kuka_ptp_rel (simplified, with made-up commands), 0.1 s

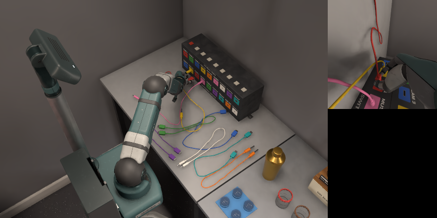R joints -40 63 81 -27 -64, 655 466 55, 80 -4 -59, 7 100 4, 7, tips 17 30 124, 16 60 125, 7 45 63. Torso joints 697. Base. Camera -115 -640 1497, 29 55 -78, 84 -54 -6

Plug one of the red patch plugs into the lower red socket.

PTP_REL {A1 0.12, A2 0.34, A3 -1.05, A4 1.15, A5 -0.26}
GRIP(0.0)
